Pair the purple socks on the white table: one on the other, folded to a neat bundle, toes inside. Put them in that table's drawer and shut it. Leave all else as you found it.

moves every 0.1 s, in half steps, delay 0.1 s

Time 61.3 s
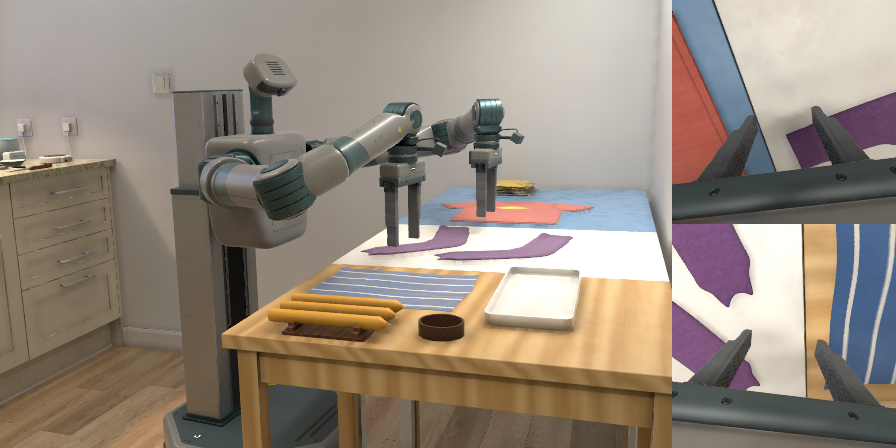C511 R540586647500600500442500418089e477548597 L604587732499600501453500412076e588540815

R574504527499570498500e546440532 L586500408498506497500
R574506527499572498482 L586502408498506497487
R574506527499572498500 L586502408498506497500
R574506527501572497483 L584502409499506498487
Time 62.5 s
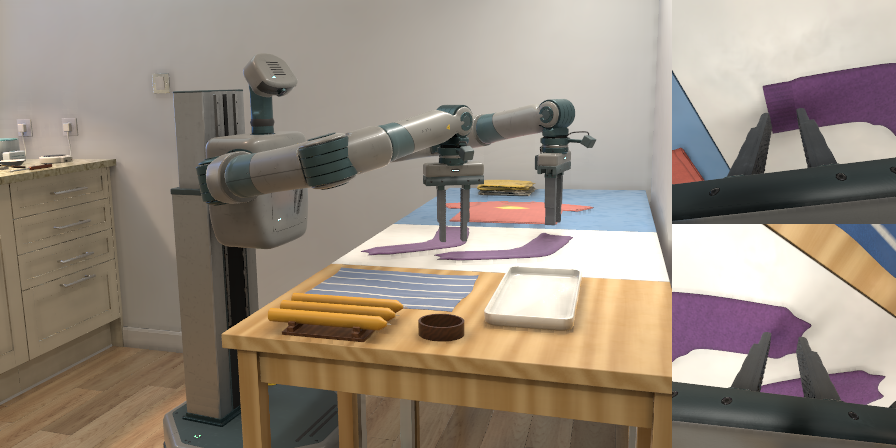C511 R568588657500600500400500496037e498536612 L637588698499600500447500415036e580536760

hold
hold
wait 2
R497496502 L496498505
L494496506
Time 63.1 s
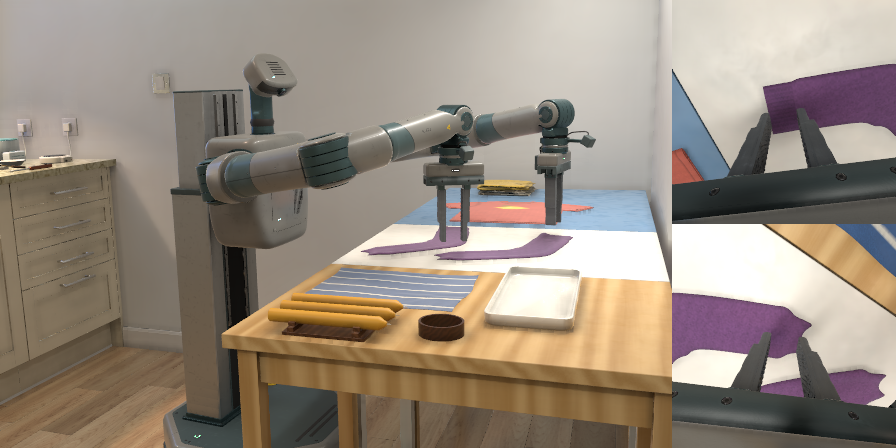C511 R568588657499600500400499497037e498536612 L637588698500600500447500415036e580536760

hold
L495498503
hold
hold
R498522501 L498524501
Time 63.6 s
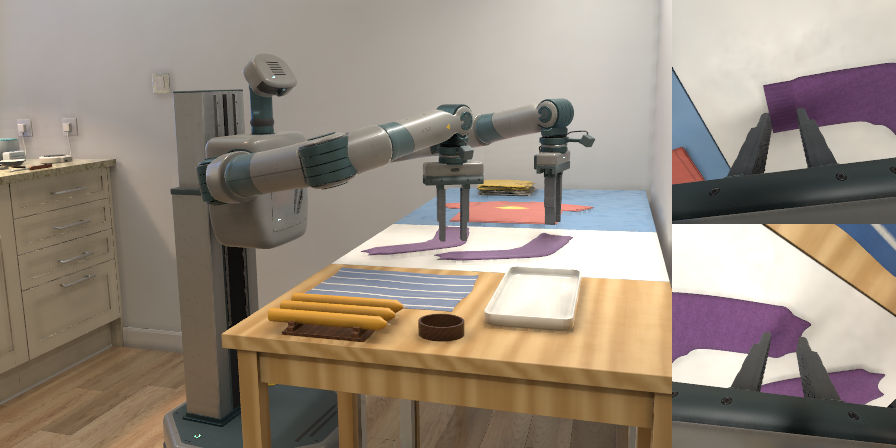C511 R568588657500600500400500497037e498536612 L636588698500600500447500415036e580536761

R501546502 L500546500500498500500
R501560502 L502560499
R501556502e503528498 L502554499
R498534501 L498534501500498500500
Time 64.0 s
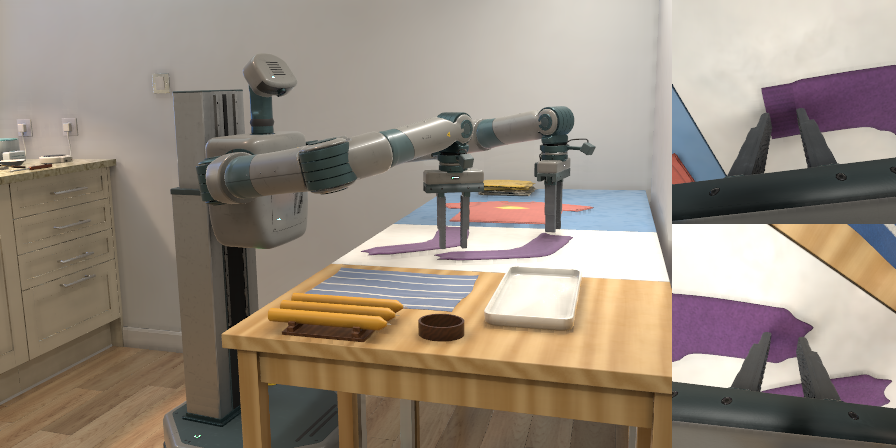C511 R568594657499600500400499497037e498539611 L637594698500600500447500415036e581539761

hold
hold
hold
R498506501500500500490 L497506502500500500490
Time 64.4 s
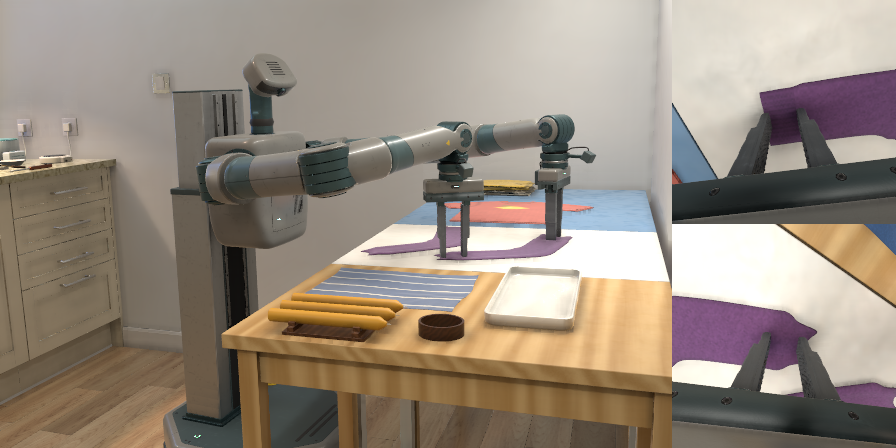C511 R568598657500600500400500497037e498540611 L637598698500600500448500414036e581541761

R498506501500500500490 L497506502500500500490
R498506501500500500490 L497506502500500500490
R498506501499500503490 L497506502500500500490
R498506501499500503490 L497506502500500500491
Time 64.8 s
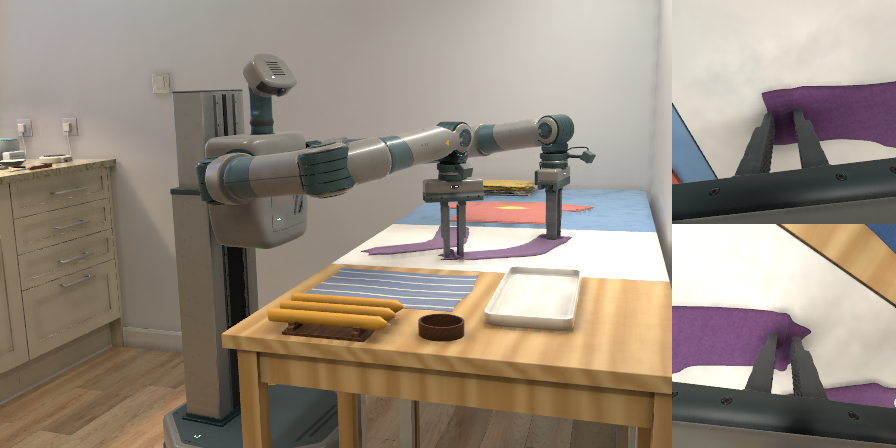C511 R568598657501600500400501497019e498540610 L637598698501600500448500414017e581541762

R498506501499500503491 L497506502501500502492
R497506502501500502495 L498506501501500502495
hold
hold
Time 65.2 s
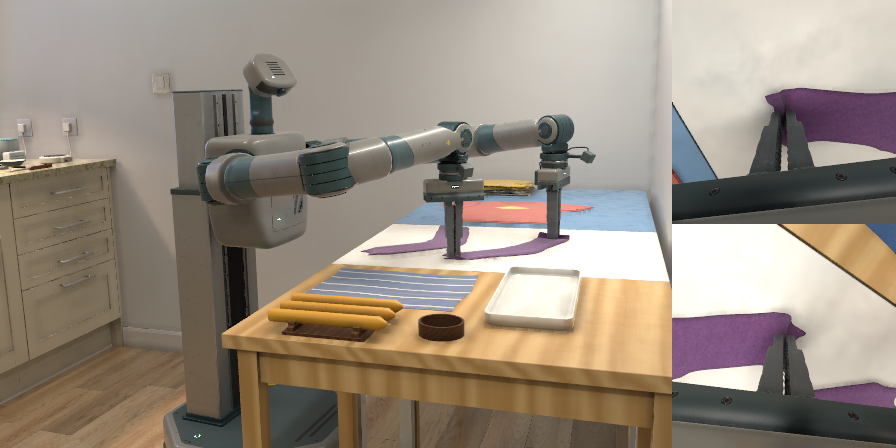C511 R568598657500600500400500497004e498540611 L637598698500600500448500414008e581541761

hold
hold
R498506501498498501490
hold
hold
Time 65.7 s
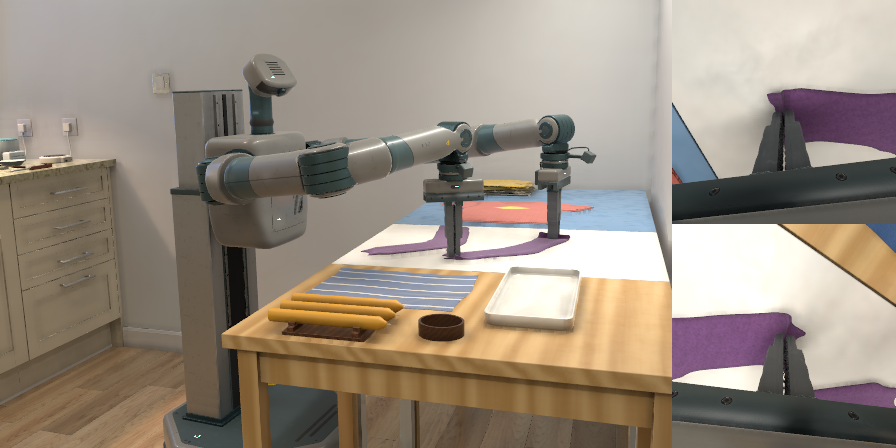C511 R568598657501600500400501497003e498540611 L637598698500600501448501414004e581541761

hold
L497506502
hold
hold
hold
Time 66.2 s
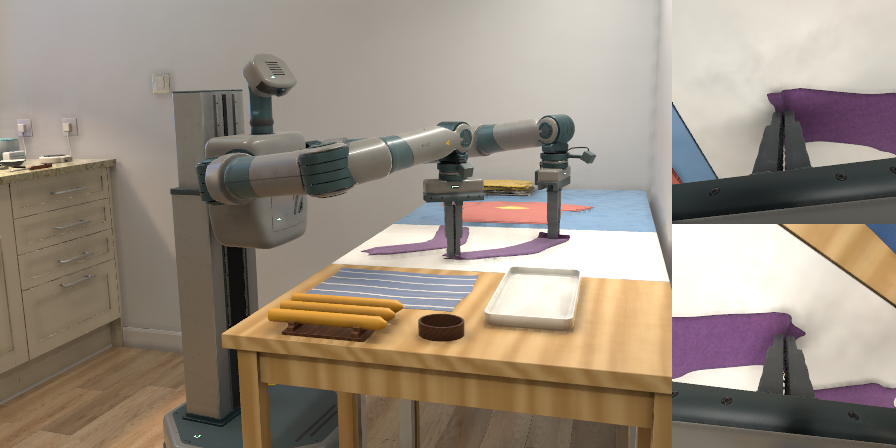C511 R568598657501600500400501496003e498540611 L637598698500600501448501414004e581541761

R506476501 L492476495
R511448502 L486446490e483466477
R506424506500498500500 L469422496498498501500e493454504
R491416513500494500500 L450416510499492498500
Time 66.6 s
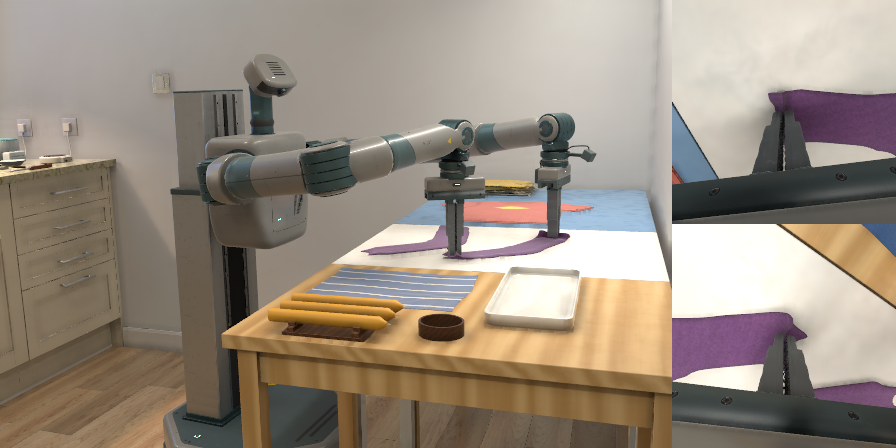C511 R569595657500600500400500496003e499539611 L636595697500600501448500414004e580540760

R470436519500488500500 L428436531500488500500
R456458523500484500500 L414460547498484501500
R442478525500480500500 L405476560499482503500
R434484527500480500500 L396484568499480503500e527500611
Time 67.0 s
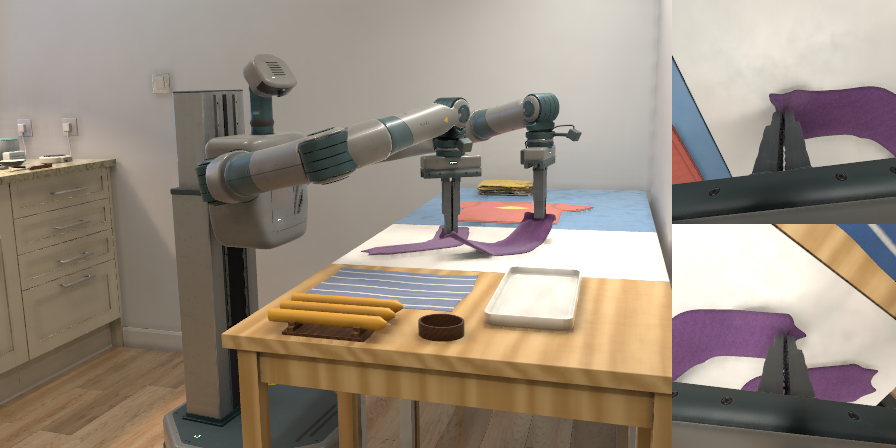C511 R566584659500600500400500491003e498533612 L627584699501600500453501412004e583534772

R431486529501478502500 L391486571500478504500
R428486529501478502500 L389486572499478503500e513490596
R428488529501478502500 L389488572500478504500e504474592
R427490530501480502500 L391490571502478503500e500472585
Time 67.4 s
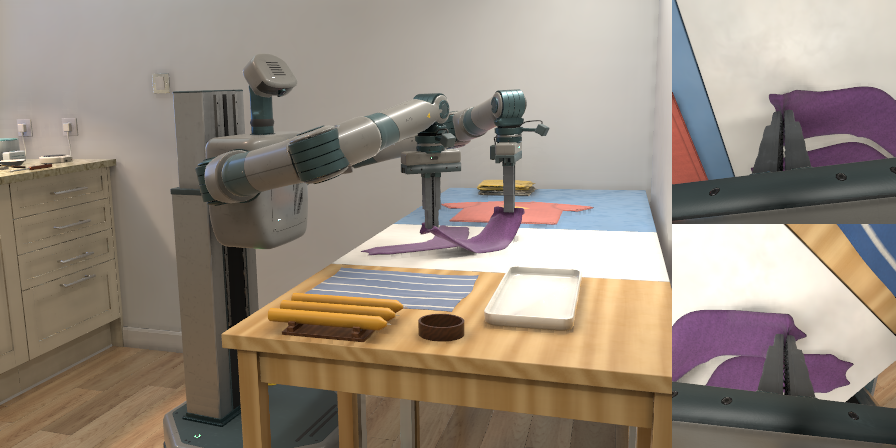C511 R555582664501600500402500479003e493532609 L610582710501600500464500407004e587533791

R427498534501482502500 L394498572502480503500e499482577
R427510539501484502500 L400510570501484502500e500500571
R430526547 L411526568e500512568
R432542553 L422540563499494503500
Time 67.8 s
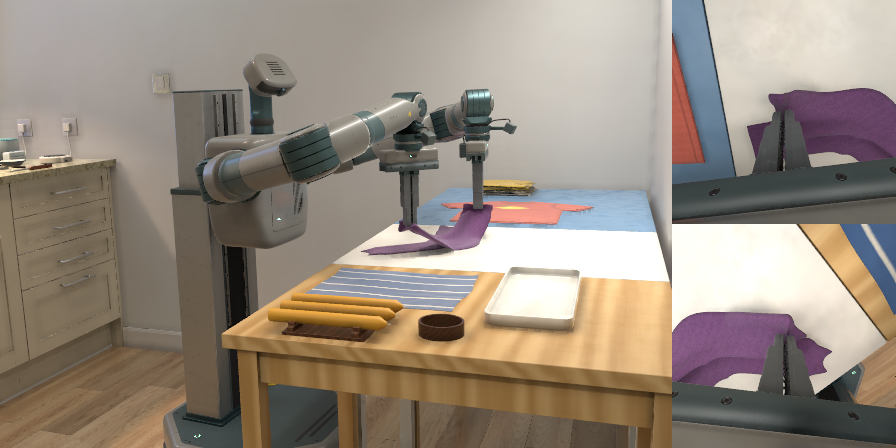C511 R543581669501600500405501468003e489532606 L592581722501600500475500403004e587529805

R447538543 L443538548
R468524527 L466524529
hold
L495502503501500502500
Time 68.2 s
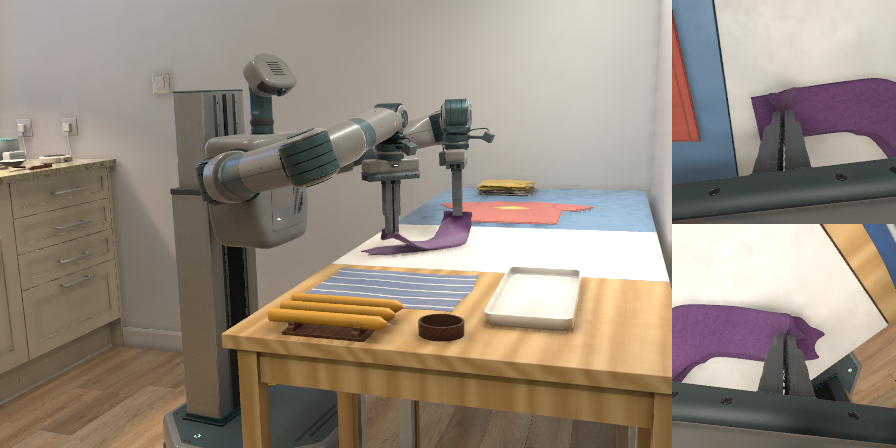C511 R534587676500600500406500466003e489534606 L582587730501600499477500403004e587532814

hold
hold
hold
hold
L499498498
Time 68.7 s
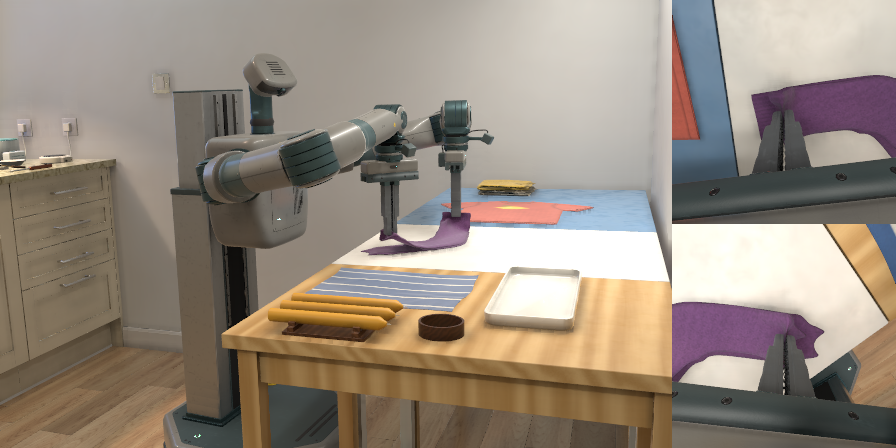C511 R534587677500600500406500466003e490534606 L582588731500600500477500403004e587532815

L501498497
hold
hold
L498498501
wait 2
R488520510 L486518511
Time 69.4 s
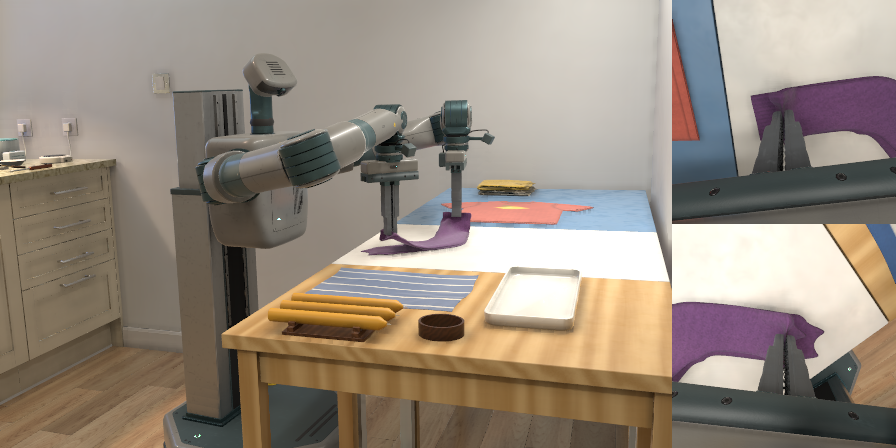C511 R534587676500600500406500466003e490534606 L582588730500600500477500403004e587532814

R477540519 L477538519
R476554522 L476554522
R484552515 L484552515
R487536506500498500500 L492538514
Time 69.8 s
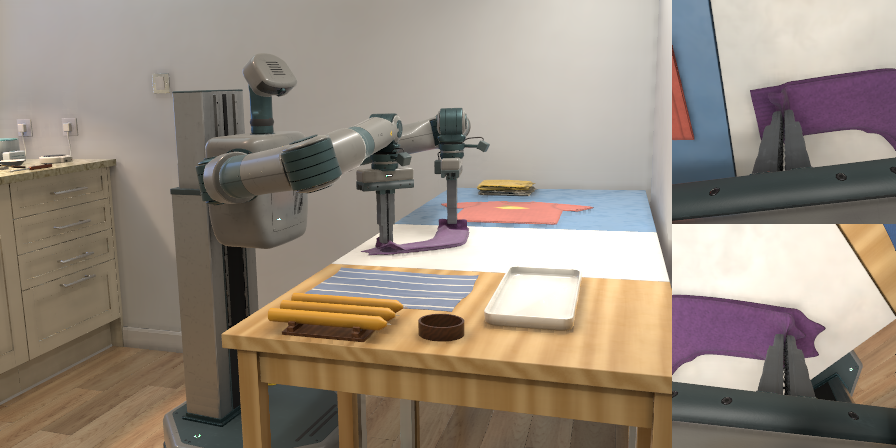C511 R531594679500600500406500467003e490537606 L579594733500600500477500403004e587535816

R485520498500498500514 L499520513500500500515
R483506496500500500513 L501506516500500500512
R480502494500500500522 L502502518500500500515
R480502494 L503502519
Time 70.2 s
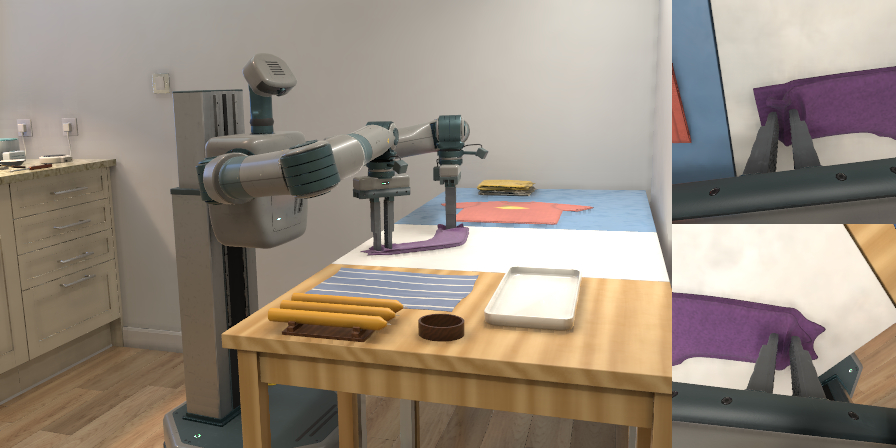C511 R529597679500600500406500466017e490539605 L579597735500600500477500403018e587538819

R480502494500500500527 L503500519500500500514
R483502496 L502496515
R489504497 L501488509
R496506500 L500476504
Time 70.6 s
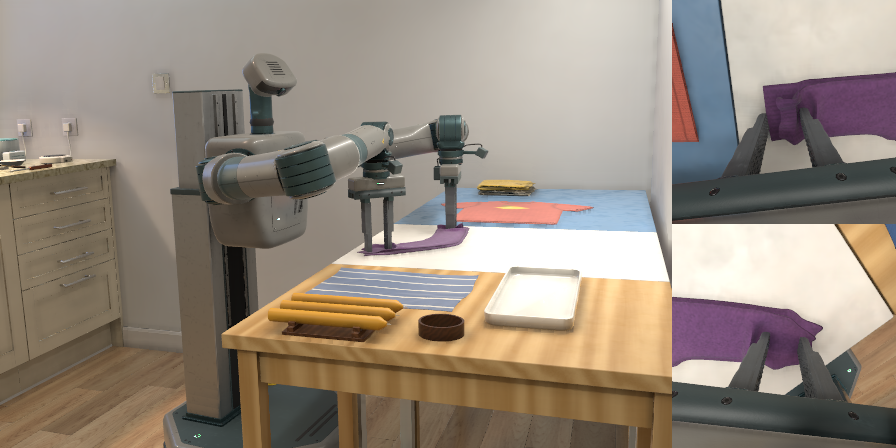C511 R526597678500600500406500466044e488539603 L579597738500600499477499403044e587538822

R498506501e501498502 L500462504
R498508501 L500454504
R500508500 L500452507
R501508502 L502456515498500501500
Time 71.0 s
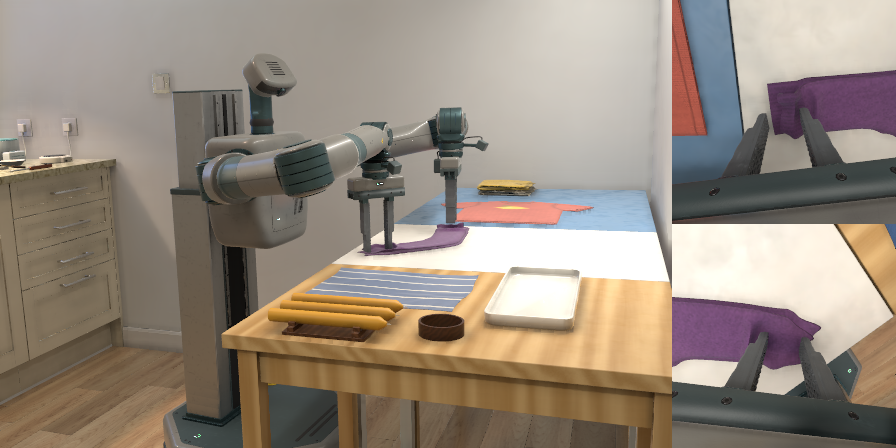C511 R526597678501600500406501466044e487539603 L580591738500600500477500403044e586536822

R503508501 L504464526496500500500e490482532
R504508502 L507468533494500502500
R504508502 L507470538494500502500
R505508504 L509470537492500503500
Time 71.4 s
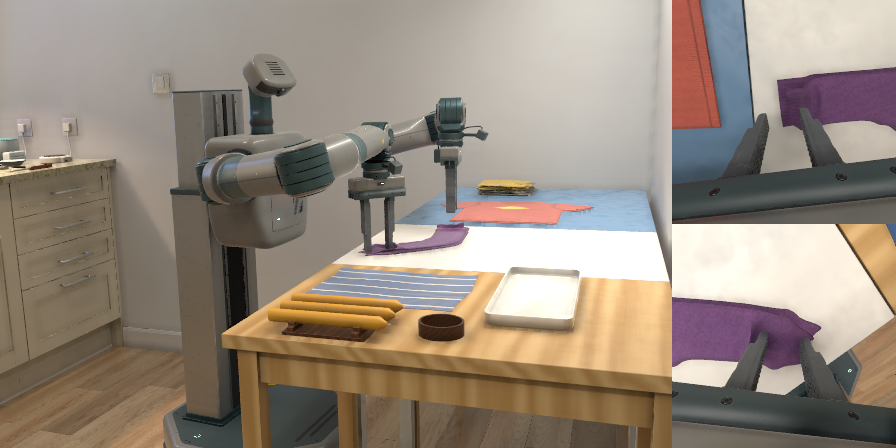C511 R527597678501600500406501466044e487538603 L580585743499600497477497403044e585533827

R507508503498500501494 L509472537492500503500
L508476540492500503500
R504508502499500503496 L508482542492500503500
R506508501 L508484542491500501500
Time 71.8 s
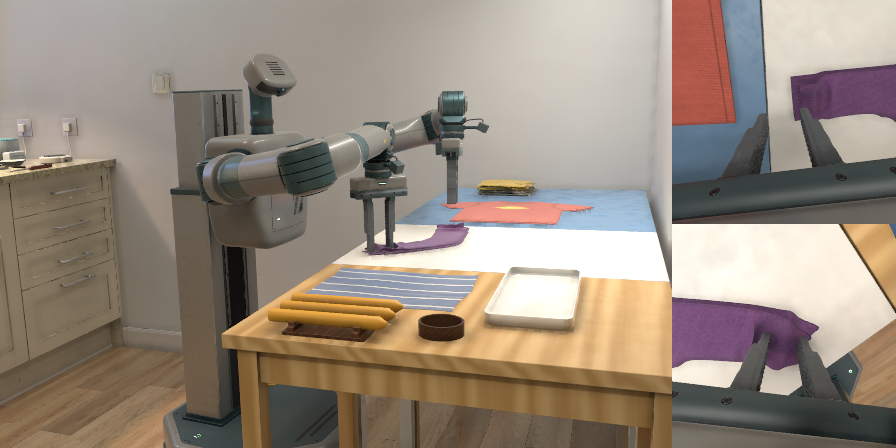C511 R528597679501600500406501466034e488538604 L582581749498600492477492403044e582533835

R504508502501500502495 L511486543489500502500
R507508503 L509486541489500502500
R504508502500500500493 L509488544492500503500
R507508503 L509492549
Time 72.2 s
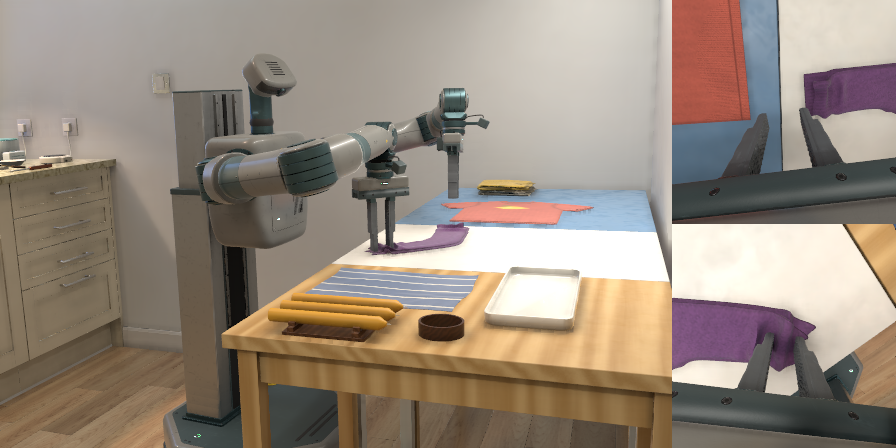C511 R529597679501600500406501466022e489539604 L584579756497599486477486404044e579535845

R506508501498500501492 L513494554498500501500
R507508503 L512496556
R507508503499500503494 L512498556
L510498550
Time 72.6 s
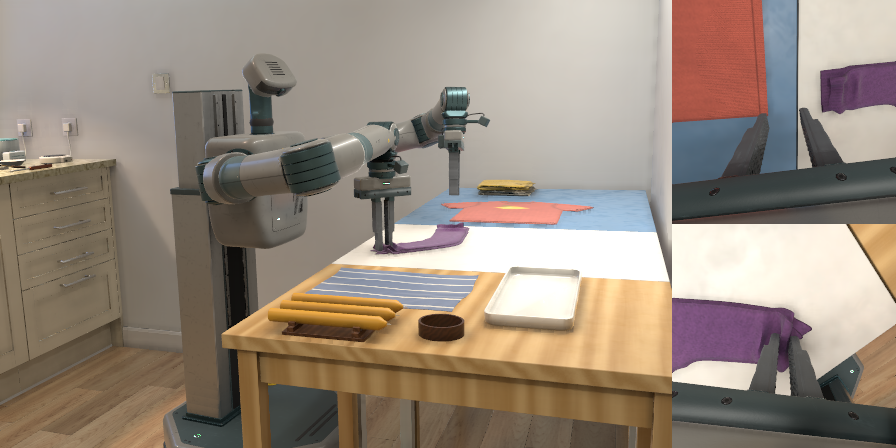C511 R530597679501600500406500466008e490538605 L586578765496599485477484404044e575537854

R503508501 L509498541500500500497
R500508500500500500500 L508498535
R500508500 L506500532
L504500521
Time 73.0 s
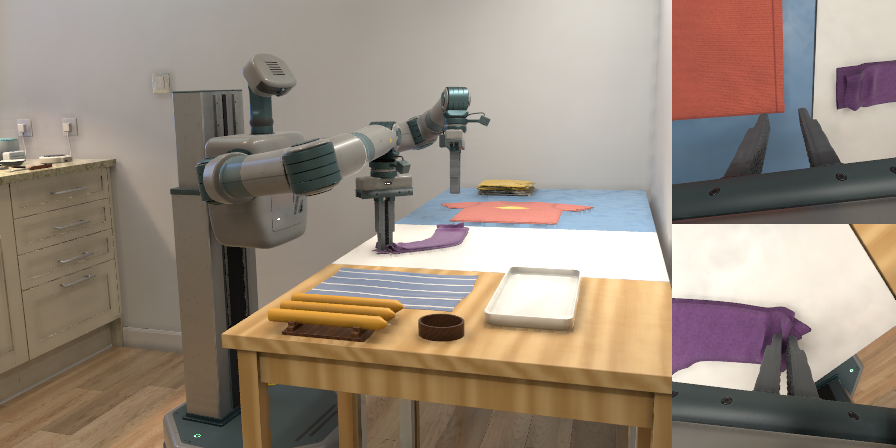C511 R531597680500600500406500466008e491538606 L587578772496599485477484404041e572538860

hold
R500508500
hold
hold
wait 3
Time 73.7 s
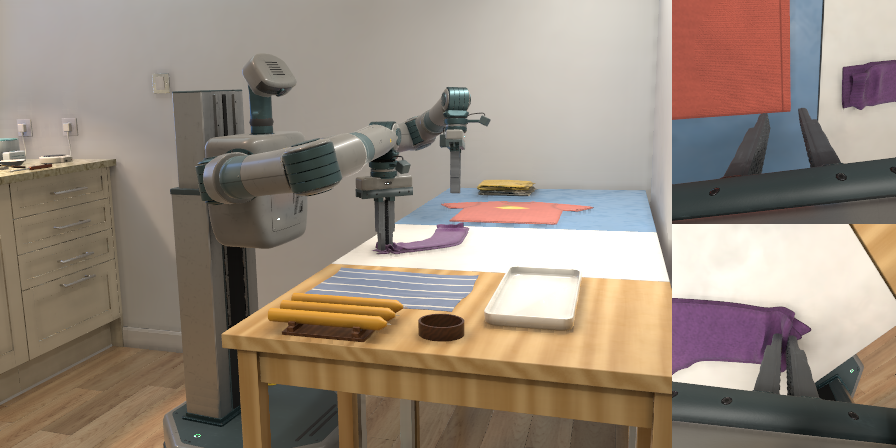C511 R531597680500600500406500466008e491538606 L588578774496599485477484404041e570539862

L499498498
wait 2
R516474507
R530442514500498500500
R550418523496492505500
R560414531492484510500
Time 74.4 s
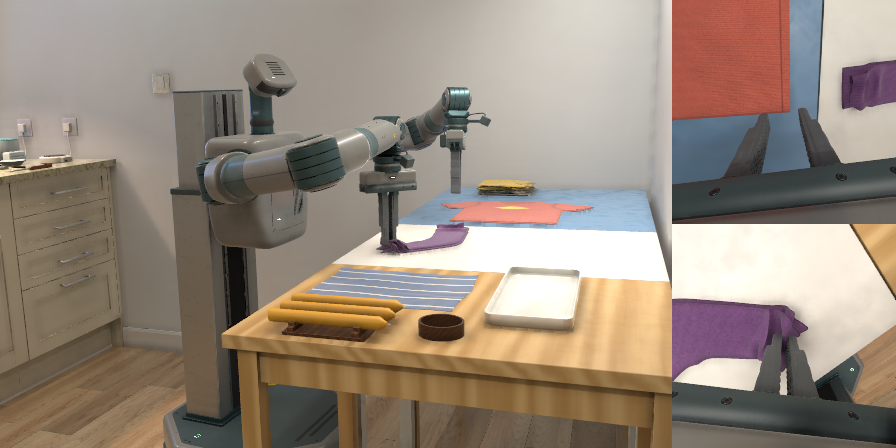C511 R534592681499600500406499466008e493536607 L588578774496599485477484404041e570539862

R574428539485474517500e582414597
R585446545479464523500e587392623 L497498499
R589466551474458530500e592384653
R586484554474456533500e590398673
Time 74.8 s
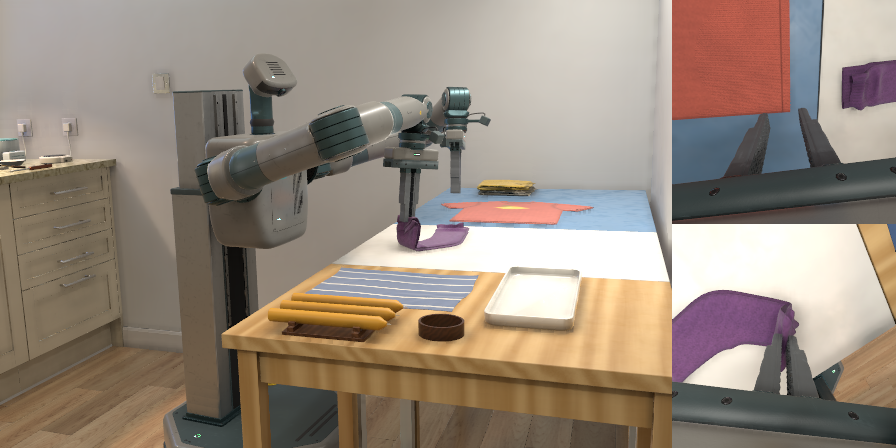C511 R547581688489599490413486452008e504523621 L588578774496599485477484404041e570539862

R575506559473458536500e588420688
R566526560473462536500e583448696
R553540559475466535500e576476691
R546550554479472530500e566510669
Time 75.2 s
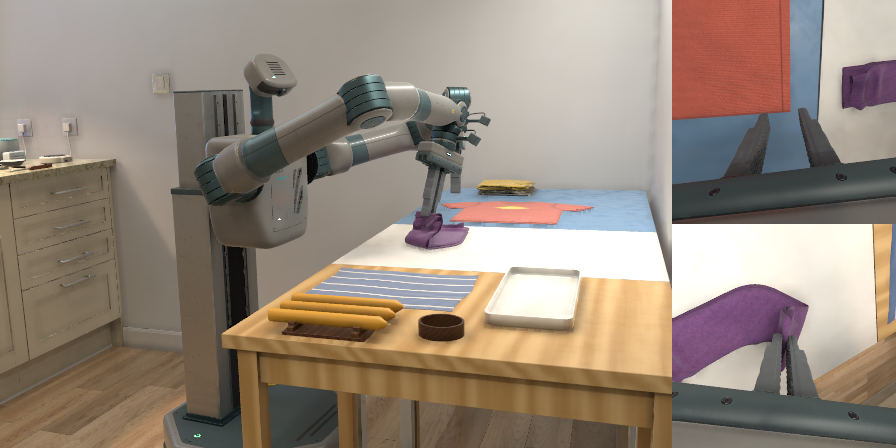C511 R559582698473592471432460438008e519509651 L588578774496599485477484404041e570539862

R535558544484480520500
R525560532490488511500
R513544518
R505524508
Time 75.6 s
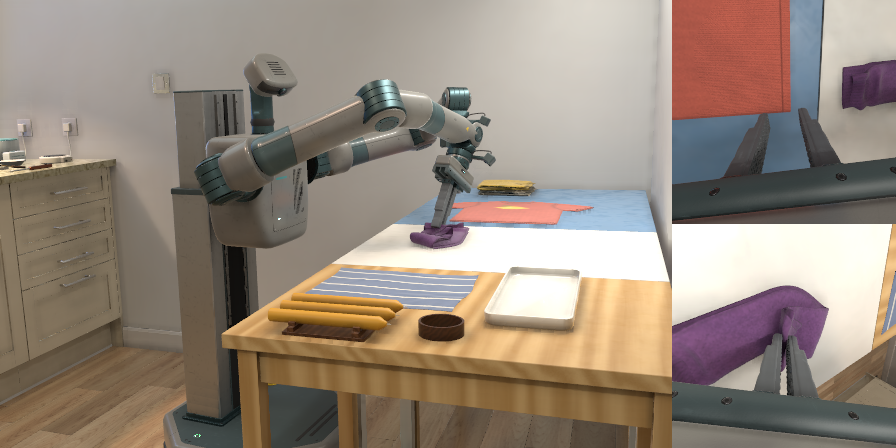C511 R566592705465585460445447436008e528512674 L588578774496599485477484404041e570539862

hold
hold
hold
hold
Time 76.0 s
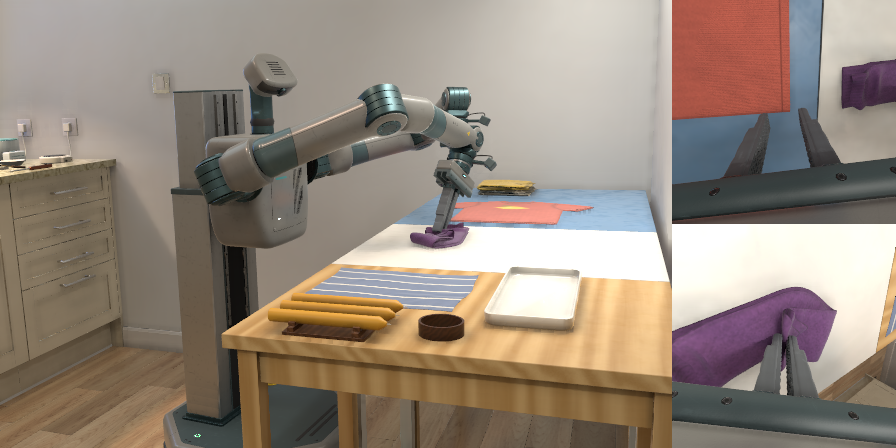C511 R566594706466585459445447435008e530514676 L588578774496599485477484404041e570539862

hold
hold
R496500498
R497500495
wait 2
R497498499
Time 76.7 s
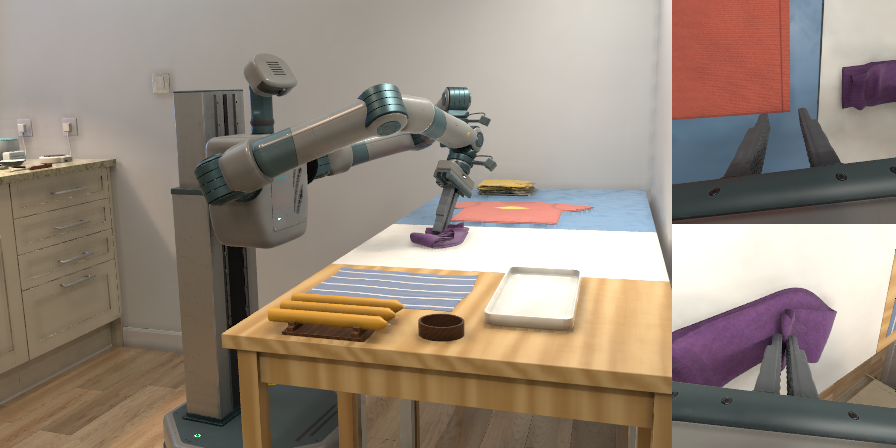C511 R566594705466585459445447435008e530514676 L588578774496599485477484404041e570539862

hold
hold
R497498499500500500512
hold
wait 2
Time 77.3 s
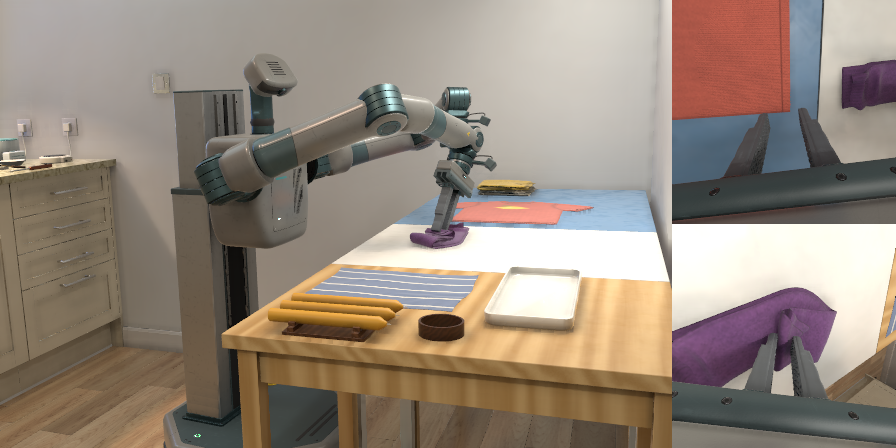C511 R566594705466585459445447435020e530514676 L588578774496599485477484404041e570539862

R500480504
R506444510502500499500
R497420495506500494500 L496498490
R474420459514500489500e453436430 L493500478
R446440418520500483500 L492504465500502500500
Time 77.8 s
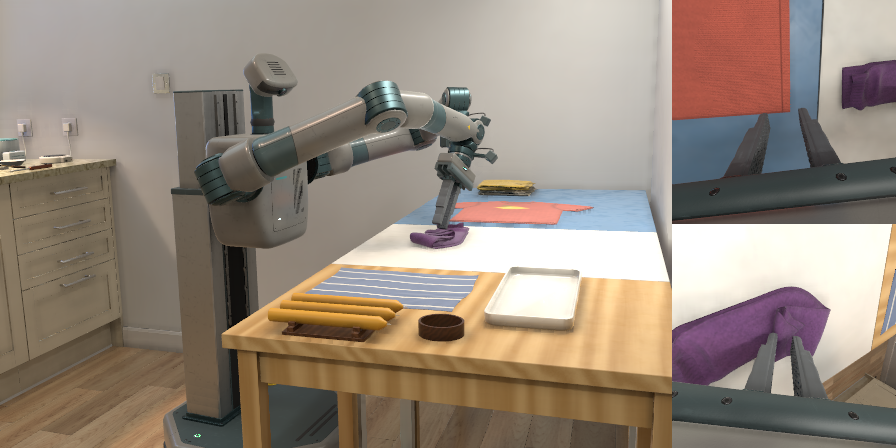C511 R567587706466585460445448435020e529511676 L588578774496599485477484404041e571539862

R426460390525500480500 L491506456500504500500e519494467
R415472381527500478500 L492506453e520492464
R411478378528500477500 L492506453500504500500
R412480378528500477500 L492506453500504500500
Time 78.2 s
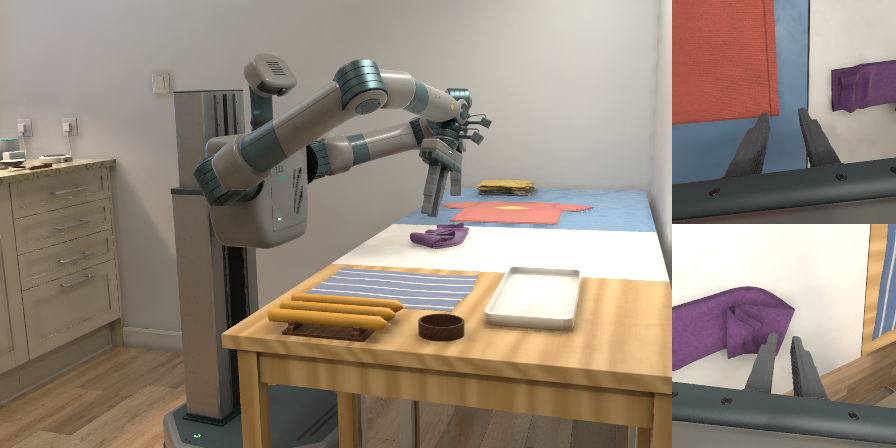C511 R557579691476593471440463429020e514500651 L587579768496599485476484404041e573538857

R410480377528500477500 L492506453499506498500
R412482376528500477500e334524338 L492508453
R412480376528500477500e325536353 L492508453500504500500
R411482374523502481504e323546373 L489510453500504500500
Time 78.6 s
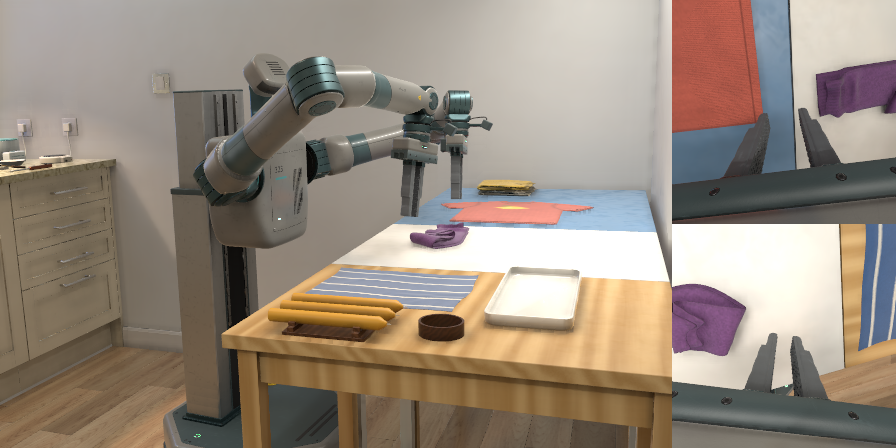C511 R543576670490599487437483424020e489500620 L586581760496599485473484405041e577537851

R412486371519502486500e331556394 L489512453
R412490368512500493508e345560416 L486516452
R413494366505500497500e360558435 L486518455
R413498366502500499505e369558450 L486520455
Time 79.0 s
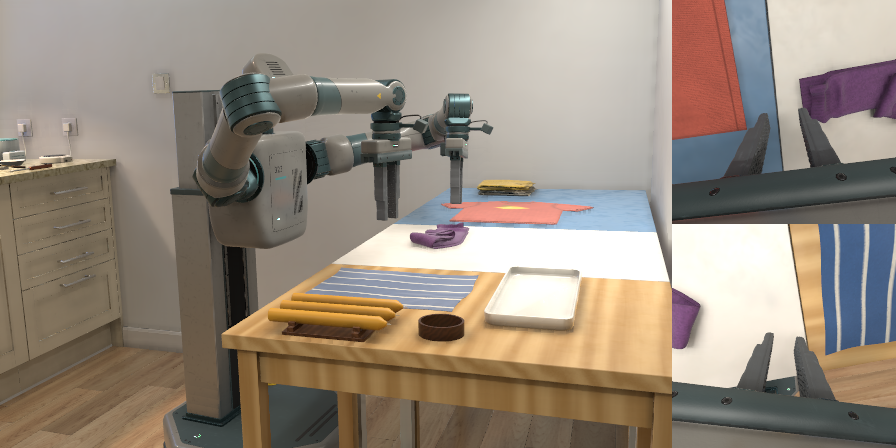C511 R529573649500600499436500424029e459508600 L585583752495599485472484405041e580537844

R412498364e376558460 L484522456
R412498364498500501506e384558469 L483522454
R412498364e392556478 L483522454
R427500388 L487518461
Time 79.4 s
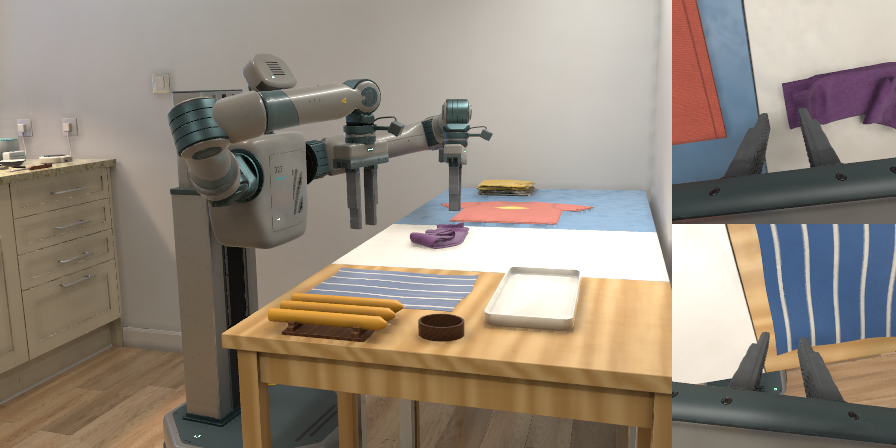C511 R515573626501600501436501423040e437519592 L582587744495599485472484405041e583538837

R453500430
hold
hold
L499500503
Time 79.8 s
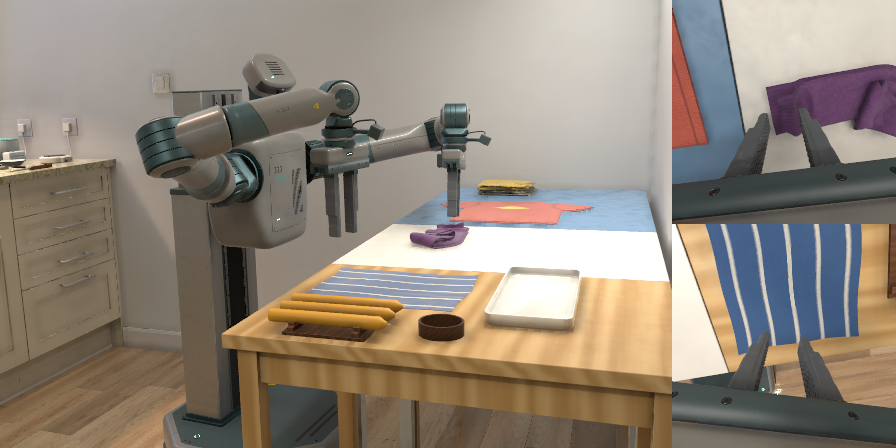C511 R506574611501600501436501423040e425525590 L581589739495599485472485405041e584538833

hold
hold
R498498501
R499496503
L499500506
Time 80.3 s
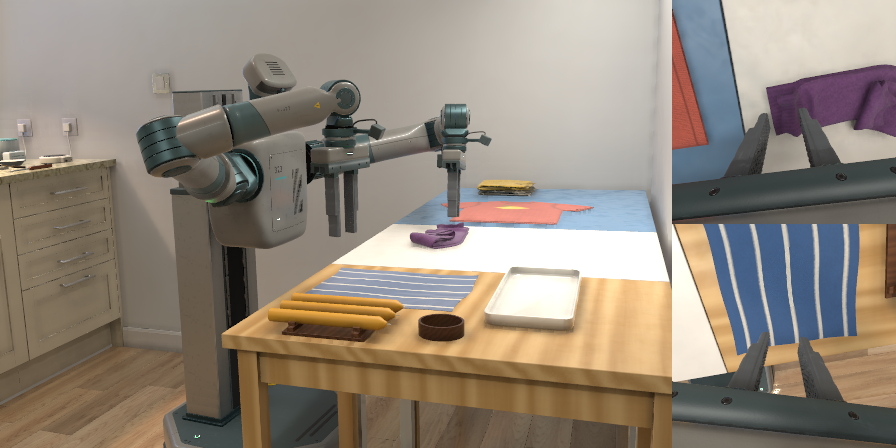C511 R506574611500600500436500423040e425525590 L581589739495599485472484405041e584539833

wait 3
L498498501
hold
R499498503 L498502501
L499518503
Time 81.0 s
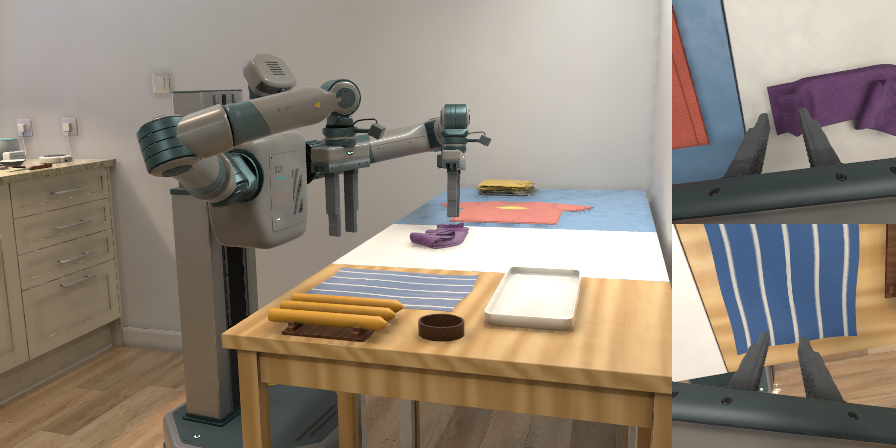C511 R506573611500600500436500423040e425525591 L581590739495599485472484405041e584539833

L499538503
L499548503
L498546501
L498530501
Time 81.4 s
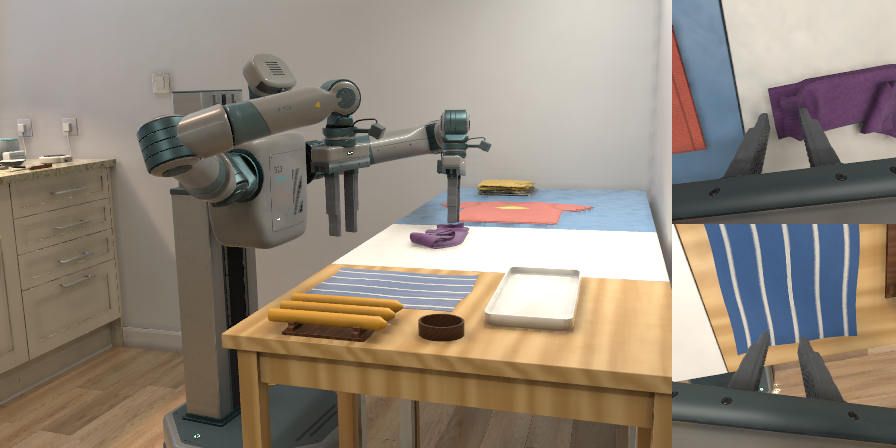C511 R506573611500600500436500423040e425525591 L581595739495599485471484405041e585541833

hold
L498508501500500500460
hold
hold
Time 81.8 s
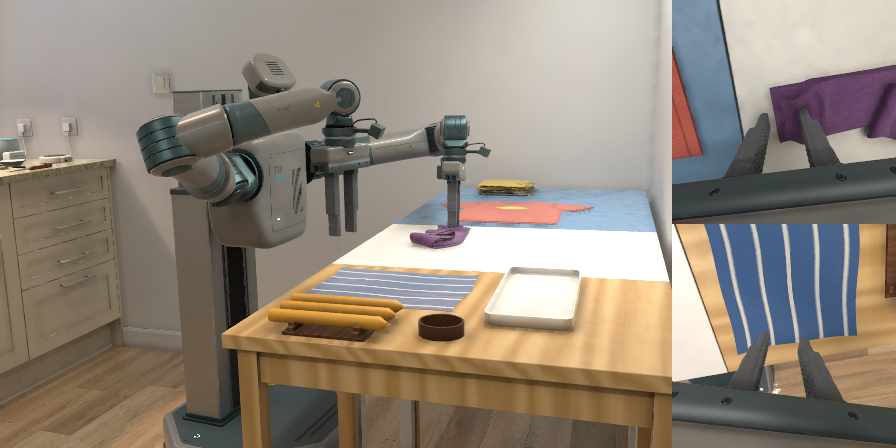C511 R506573611500600500436500423040e425525591 L581597740496599486471485405026e585543834

hold
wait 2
L498504501
L498490497
L496472493
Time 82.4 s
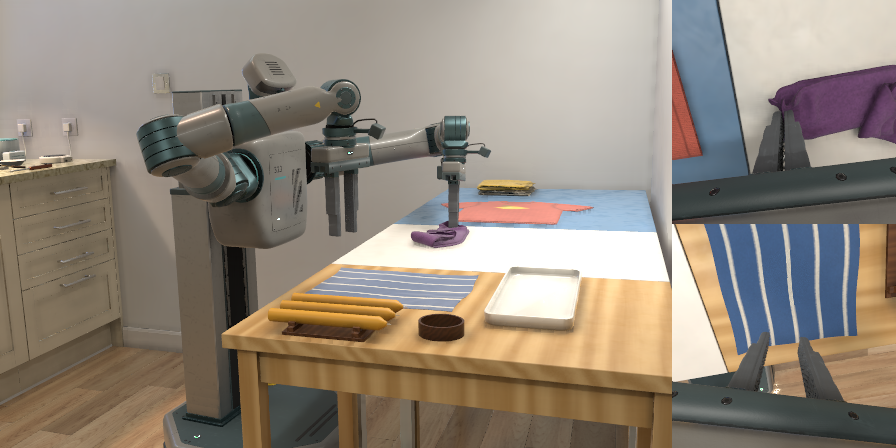C511 R506573611500600500436500423040e425525591 L581597739496599485471484405003e585543834

L496456490
L495448492
L496460493
hold
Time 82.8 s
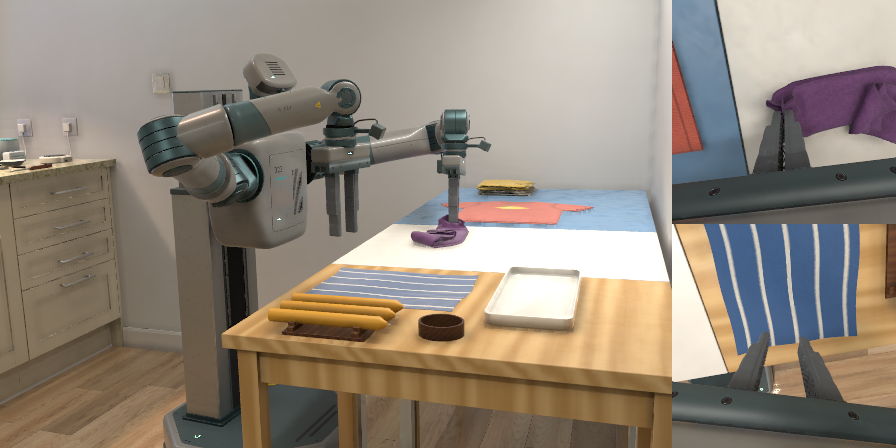C511 R506573611500600500436500423040e425525591 L581592738495599485471484405003e585540832

hold
hold
L499498503
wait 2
L492476479514502496500e508466445
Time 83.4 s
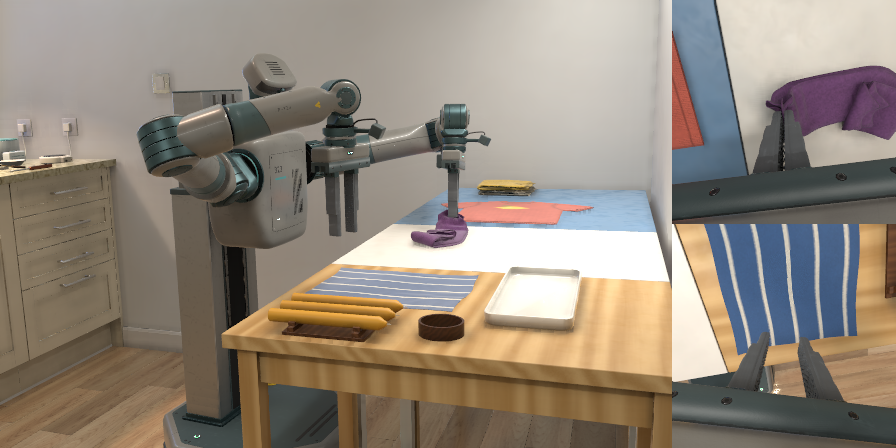C511 R506573611500600500436500423040e425525591 L580589737495599485471484405003e585539831

L484456456527504490500e511436387
L474442429537508484500
L468446419538516481500
L463454412536522478500e477398325
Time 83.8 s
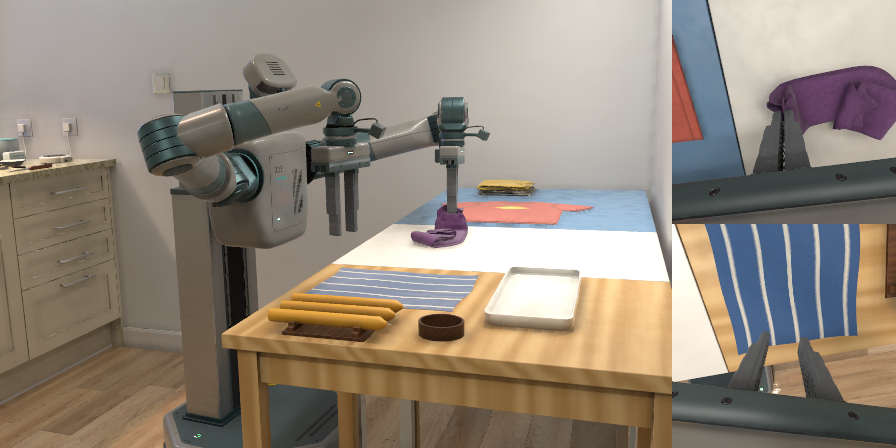C511 R506573611500600500436500423040e425525591 L579584732499600496469496405003e586531817

L461464409534528476500e455382327
L458476411536530475500e437384325
L454492416541530474500e422400320
L452512424543530475500e408418317
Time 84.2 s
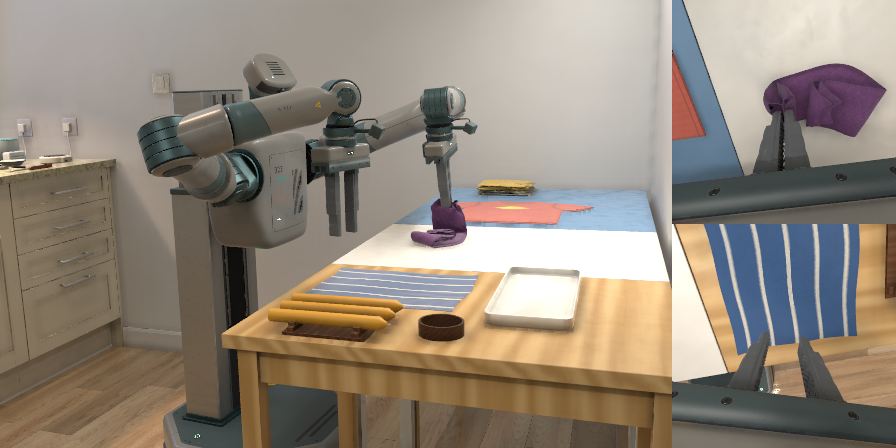C511 R506573611500600500436500423040e425525591 L573578716513598517457521412003e581513788

L452524431545528474500e395432318
L454534439540524477500e394456333
L459540446535520480500e408490355
L466548458522514486500
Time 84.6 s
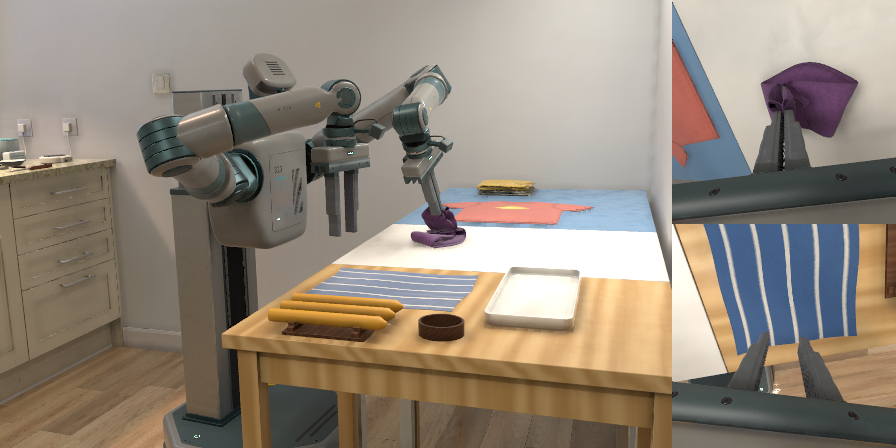C511 R506573611500600500436500423040e426524591 L565581703530587538449548429003e565501758

L474552469514508491500
L485540484
L491522494
hold
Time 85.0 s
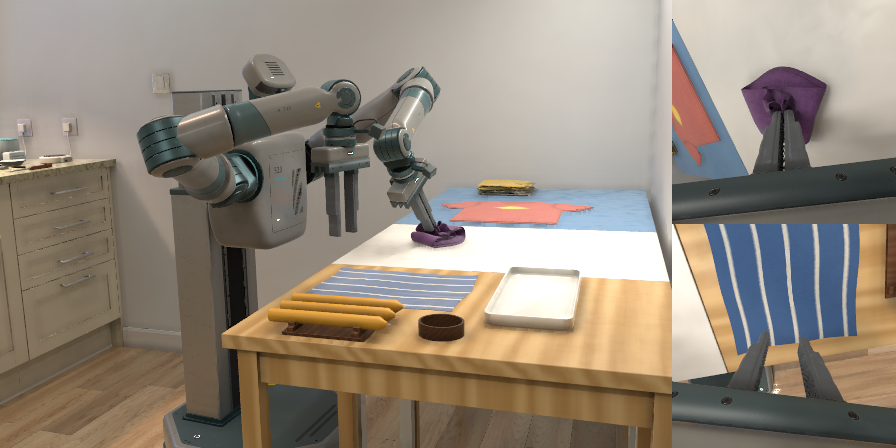C511 R506573611500600500436500423040e426525591 L560589697538581546448559438003e557504743

hold
hold
hold
hold
L499498503500500500514
